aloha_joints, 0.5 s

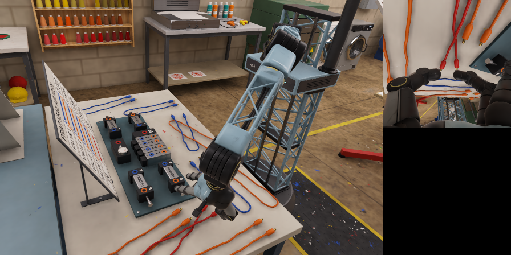R joints -43 78 -21 42 16 81 99, 752 473 61, -22 -25 -94, 38 -91 16, 26, tips 0 -26 158, 30 125 157, 0 23 160, -30 125 157. Torso joints 639. Base. Camera 1157 931 746, -46 -71 -54, -87 49 8
[-0.756, 1.359, -0.362, 0.741, 0.273, 1.407, 1.730, 0.17, 0.000, -0.026, 0.158, 0.030, 0.125, 0.157, 0.000, 0.023, 0.160, -0.030, 0.125, 0.157, 0.639, 0.000, 0.000, 0.000]

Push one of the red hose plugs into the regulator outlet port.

[-0.750, 1.393, -0.359, 0.707, 0.279, 1.402, 1.753, 0.17, 0.000, -0.026, 0.158, 0.030, 0.125, 0.157, 0.000, 0.024, 0.160, -0.030, 0.125, 0.157, 0.639, 0.000, 0.000, 0.000]
